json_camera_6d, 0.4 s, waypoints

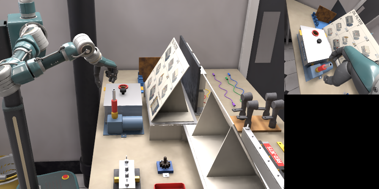R -159 -54 1377, 2 90 44, 67 -34 66, 56, tips 15 12 124, 24 82 125, 6 82 125, -10 39 64, -22 39 59. Base. Camera 810, 1 -90 -44
{"arm": {"position": [-0.159, -0.054, 1.377], "rotation": [-0.742, -0.282, 0.608, 0.670, -0.344, 0.657], "gripper": 0.056, "thumb": [0.015, 0.012, 0.124], "index": [0.024, 0.082, 0.125], "middle": [0.006, 0.082, 0.125], "ring": [-0.010, 0.039, 0.064], "little": [-0.022, 0.039, 0.059]}, "base": [0.000, 0.000, 0.000]}

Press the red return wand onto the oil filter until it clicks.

{"arm": {"position": [-0.163, -0.054, 1.375], "rotation": [-0.743, -0.286, 0.605, 0.669, -0.342, 0.660], "gripper": 0.056, "thumb": [0.015, 0.011, 0.124], "index": [0.024, 0.082, 0.126], "middle": [0.006, 0.083, 0.125], "ring": [-0.010, 0.040, 0.066], "little": [-0.021, 0.040, 0.059]}, "base": [0.000, 0.000, 0.000]}
